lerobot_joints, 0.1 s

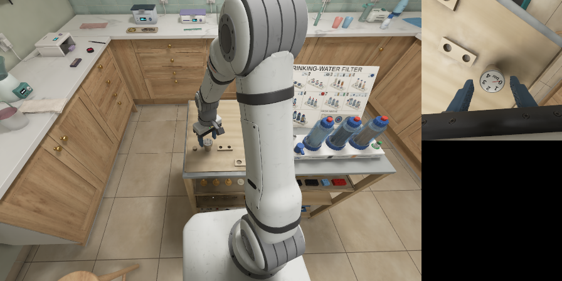R joints -15 25 123 0 32 -18, 475 108 79, 0 0 -100, -53 85 0, 60. Torso joints 499. Base. Camera -2 143 702, 60 -6 -80, -10 -100 0
{"j1.pos": -14.5, "j2.pos": 24.7, "j3.pos": 123.4, "j4.pos": 0.3, "j5.pos": 32.1, "j6.pos": -17.6, "grip.pos": 55, "t1.pos": 499.0, "forward.pos": 0.0, "left.pos": 0.0, "turn_left.pos": 0.0}

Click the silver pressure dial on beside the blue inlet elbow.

{"j1.pos": -14.5, "j2.pos": 26.5, "j3.pos": 123.8, "j4.pos": 0.3, "j5.pos": 29.7, "j6.pos": -17.6, "grip.pos": 55, "t1.pos": 499.1, "forward.pos": 0.0, "left.pos": 0.0, "turn_left.pos": 0.0}
